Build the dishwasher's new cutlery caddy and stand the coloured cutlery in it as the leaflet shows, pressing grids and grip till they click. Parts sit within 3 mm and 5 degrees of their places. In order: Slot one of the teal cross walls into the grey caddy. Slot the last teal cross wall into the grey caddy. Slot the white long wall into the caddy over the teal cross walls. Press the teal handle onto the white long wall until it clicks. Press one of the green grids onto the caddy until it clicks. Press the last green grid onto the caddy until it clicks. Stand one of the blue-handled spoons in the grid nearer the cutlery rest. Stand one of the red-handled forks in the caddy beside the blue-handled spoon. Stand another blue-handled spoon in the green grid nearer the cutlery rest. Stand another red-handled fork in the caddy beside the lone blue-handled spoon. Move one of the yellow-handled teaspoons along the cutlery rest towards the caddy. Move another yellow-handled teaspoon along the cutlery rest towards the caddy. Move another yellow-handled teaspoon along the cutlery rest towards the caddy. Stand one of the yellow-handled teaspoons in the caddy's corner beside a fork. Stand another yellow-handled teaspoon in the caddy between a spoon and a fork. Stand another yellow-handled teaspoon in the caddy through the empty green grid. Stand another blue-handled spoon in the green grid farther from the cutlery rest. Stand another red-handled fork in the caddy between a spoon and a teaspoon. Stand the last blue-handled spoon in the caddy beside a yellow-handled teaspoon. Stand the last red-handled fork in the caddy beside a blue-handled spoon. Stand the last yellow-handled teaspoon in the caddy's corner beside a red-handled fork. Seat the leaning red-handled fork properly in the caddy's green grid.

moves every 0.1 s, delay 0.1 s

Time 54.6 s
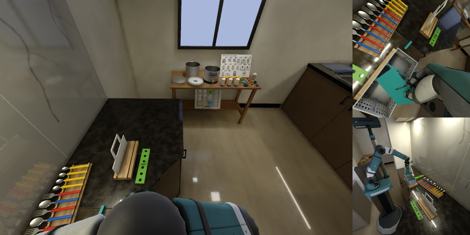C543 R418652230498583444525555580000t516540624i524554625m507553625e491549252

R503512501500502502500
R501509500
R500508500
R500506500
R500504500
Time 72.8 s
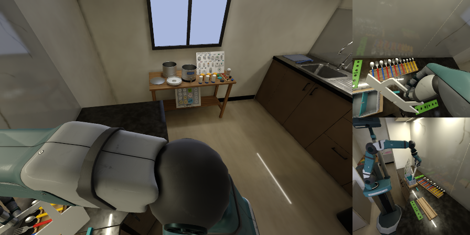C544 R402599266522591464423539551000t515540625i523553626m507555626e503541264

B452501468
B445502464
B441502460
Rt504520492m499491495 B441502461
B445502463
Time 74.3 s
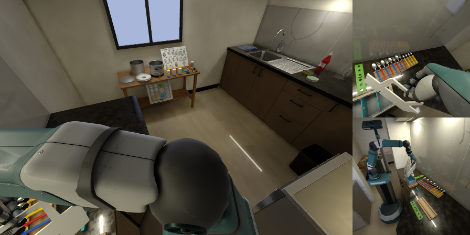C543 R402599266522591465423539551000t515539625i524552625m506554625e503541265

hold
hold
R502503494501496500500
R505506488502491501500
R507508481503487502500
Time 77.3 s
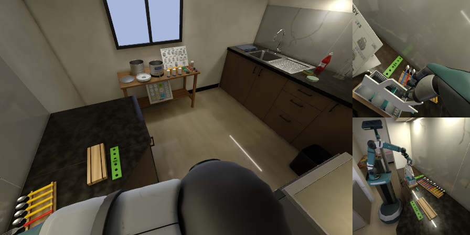C543 R414621232522597511407524472000t516539625i524552625m506554625e511538256

R507500500498500508500
R510500500497501510500
R511501499497501510500
R508501499498500507500
R505500500498500505500
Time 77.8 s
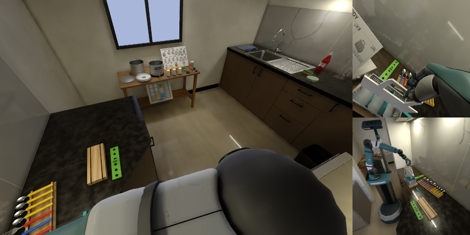C543 R418622232506600506404508472000t516539625i524551625m506554625e521535258

hold
R501500500
R500500500500500500500
hold
hold
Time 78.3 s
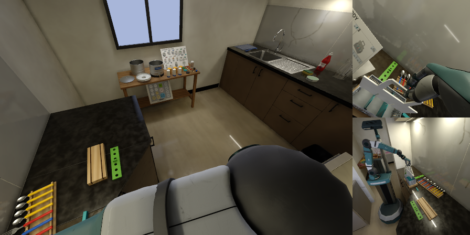C543 R418622232504600505404505473000t516539625i524551625m506554625e523534258

R502502501499501502500
R503506501498502504500
R502508501t502520492
R501507500
R500506500500500501500
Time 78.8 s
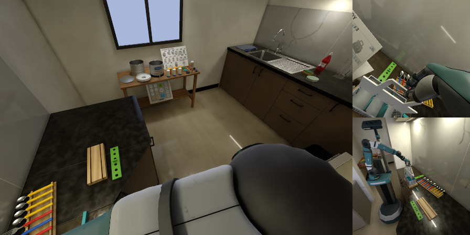C543 R419625232501600504403501474000t515539625i524551625m506554625e523534258

R500504501
R499503502500501500500
R498502503
R498502503
hold
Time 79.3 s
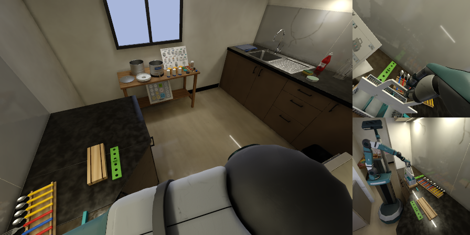C543 R418627233500600503403501475000t515539625i524551625m506555626e522534258

hold
hold
hold
hold
hold
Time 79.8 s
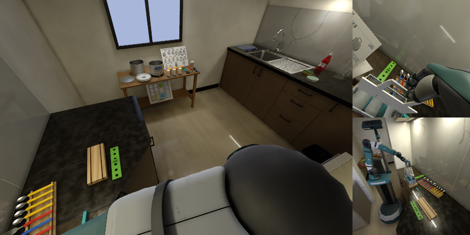C543 R418627233500600504403501475000t515539625i524551625m506555626e522534258

R500493500
R500487500
R501487500
R501490500
R500494500
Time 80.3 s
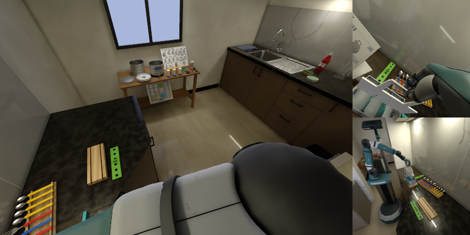C543 R418622233500600503403501475000t515539625i524551625m506555626e524534259

hold
hold
hold
hold
hold
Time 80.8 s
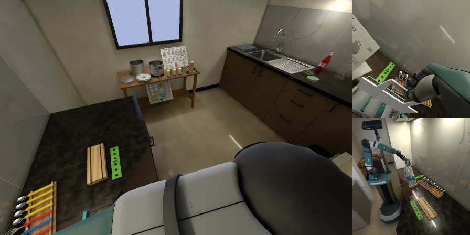C543 R418621233500600504403501475000t515539625i524551625m506555626e525534259

hold
R504500499498501503500
R506501499497502505500
R505503500498502503500
R502505500
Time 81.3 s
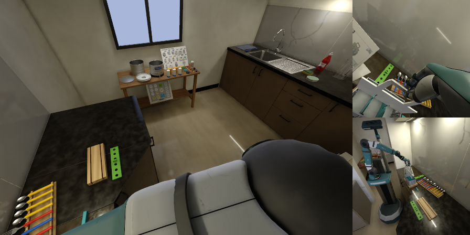C543 R419622233495600501403496477000t515539625i524551625m506555626e527533259

R500507500
R500508500
R501507500
R500504500
R498502502
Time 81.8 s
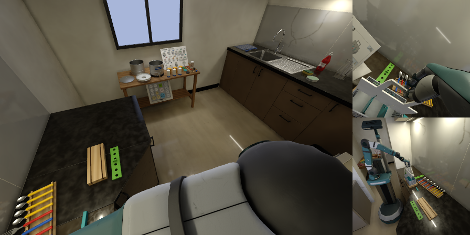C543 R419626233496600501403496477000t515539625i524551625m506555626e526534259

R497501504500501500500
R499501503
R500501501t503519493m500492496
R500501500
hold
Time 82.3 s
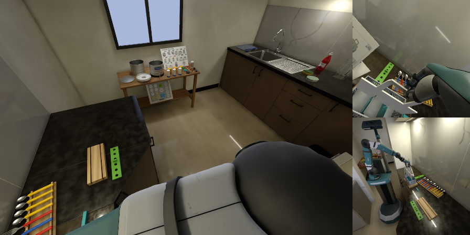C543 R419627234496600501402496478000t515539625i524551625m507555626e525534259

hold
hold
hold
R501499501500500501500
R501499501499500502500
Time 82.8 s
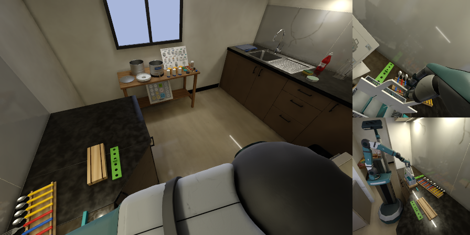C543 R419627234495600501403495478000t515539625i524551625m507555626e525534259

hold
R500500501
R500501501500500500500
R500502500
R500502500
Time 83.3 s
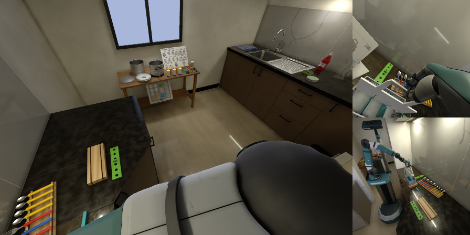C543 R419627234494600500403494479000t515539625i524551625m507555626e525534259

R500503500
R501504500
R501504500
R500502500
R500501500
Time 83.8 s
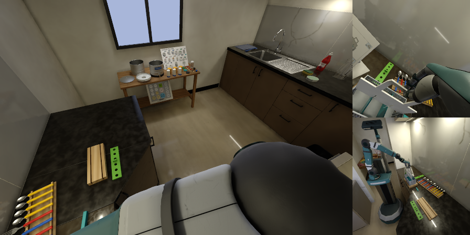C543 R419629234494600500402494479000t515539625i524551625m507555626e524534259

R500501499
R501501499t504520493
hold
hold
hold
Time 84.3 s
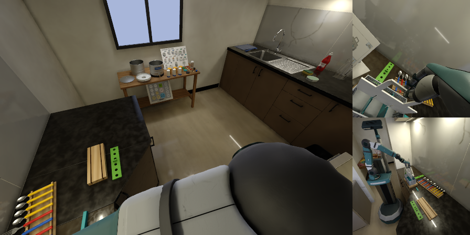C543 R419630234494600500403494478000t516539625i524551625m507555626e524534259

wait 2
R501498500
R501497500
hold
R500501500
R500503500
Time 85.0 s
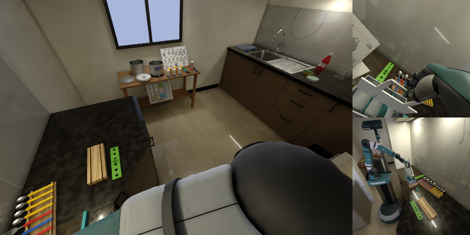C543 R419629234494600500403494478000t516539625i524551625m507555626e524534259

R500504500
R500504500
R501504500
R501504500
R500504500
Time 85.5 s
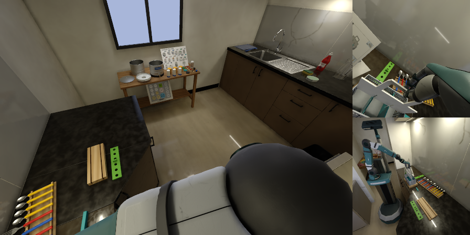C543 R419632234494600500403494478000t516539625i524551625m507555626e523534259

R500504500
R500503500
R501502500
hold
hold
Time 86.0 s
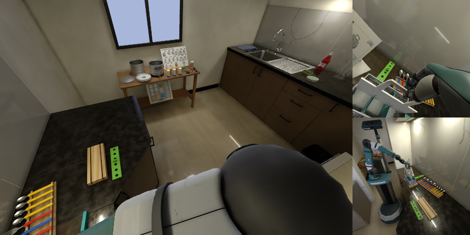C543 R419633234494600500403494478000t516539625i524551625m507555626e522534258

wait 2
R500500498497501507500t503517494i496489495m499494497
R500500496495502513500t502515495i497491496m499495498
R501499494494502514500t502514495i497492496
R500499494494501513500t502512496i499492497
R496499495496501509500t502511496i498493497
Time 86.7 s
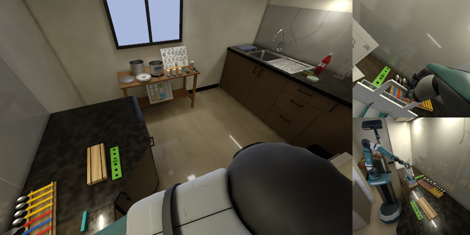C543 R418633232477597493405476482000t515540625i523552625m507556626e524534259

R493500496498500504500t502510497
R495504497i498493497m499494497
R499509499
R500513500t502510497
R500515500
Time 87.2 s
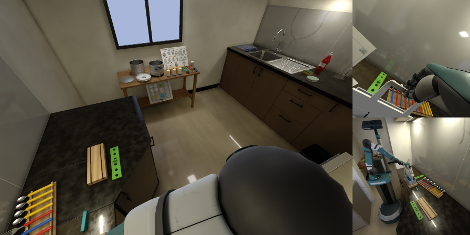C543 R416636230471595491406470483000t515539625i524553626m507556626e520535258

R500516500
R500516500
R500516500
R500516500
R500516500
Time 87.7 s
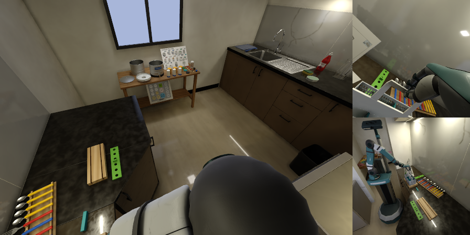C543 R416645230471595491406470483000t515539625i524553626m507556626e513537256

R500516500
R501515500
R501513500
R500508500
hold
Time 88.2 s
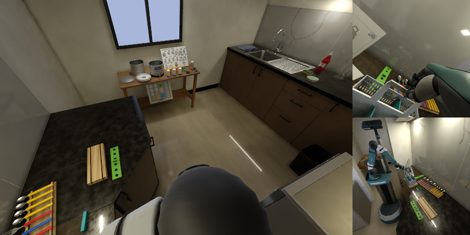C543 R416653230471595491406470483000t515540625i524553625m507556626e507539255

R501501499
hold
hold
R500500500
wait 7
Rt503509497i499494498m499493496
Rt501504499i499497499m500497498
R500501499t500499500i500501500m500501500
Rt500498500i500502500m500502500
Rt500495500i500504500m500504500
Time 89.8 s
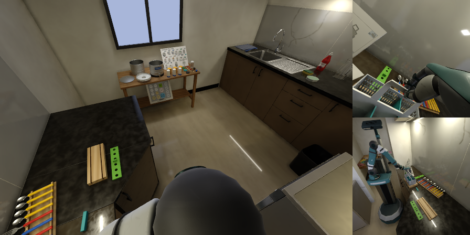C544 R416653230471595491406470483002t514539625i524554626m507557626e507539255

Rt501493500i500508500m500507500
Rt501493499i500506499m500504499
Rt501497499m500501499
Ri500501500
R501491500t500501500
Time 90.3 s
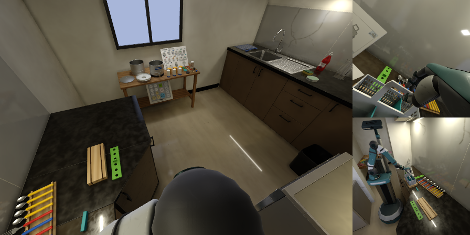C543 R416653230471595491406470483015t515532624i524560625m507562626e507539255

R500479501t500499501i500502501m500502500
R496475512502502498500t500488500i500512500m500512500
R490481528504504494500i500512500
R484495538506505492500
R480510543507505490500t500496500
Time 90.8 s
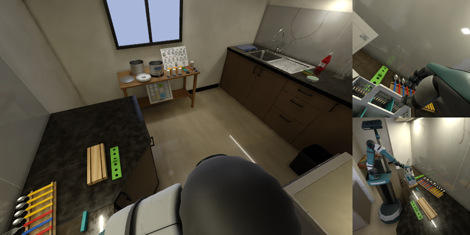C543 R413644238476597496404476485034t515522624i524571625m507572625e512537258

R478521542507504489500
R477529539507502488500
R478535536507500488500
R480539532506500489500
R481540530504500491500
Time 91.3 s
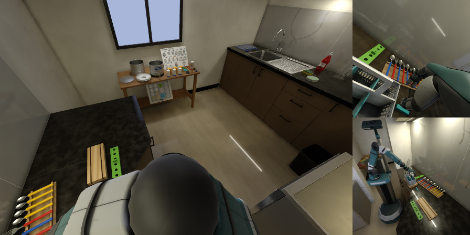C543 R403659259499600509401500488038t515520624i524573625m507574625e493547262

R481540531503500491500
R480539532503500491500
R479537532502500492500
R482535529502501494500
R487532523501500495500
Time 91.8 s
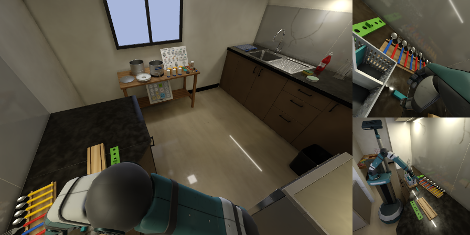C543 R392681276517598514402518489038t515520624i524573625m507574625e474565269

R492526514501500497500
R496520507
R499512503
hold
R500500500500500500500
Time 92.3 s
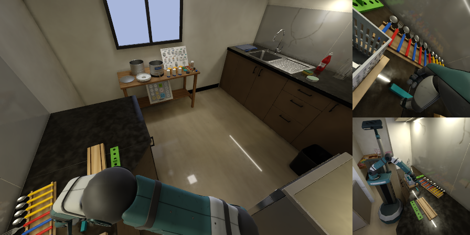C543 R389692281521597515403522489038t515520624i524573625m507574625e468573272

R500500500
R500500500
hold
hold
R501501500t500502500i500498500m500498500
R502508500t500505499m500498499
